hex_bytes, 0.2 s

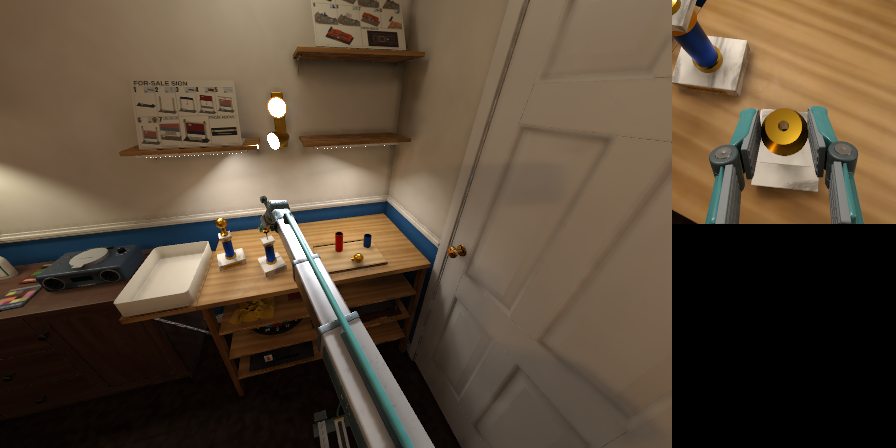R -327 538 894, -46 69 55, 77 0 64, 34. Camera 783, 0 50 86, 100 0 0

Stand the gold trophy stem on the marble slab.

7F17FC82B800800800FFF
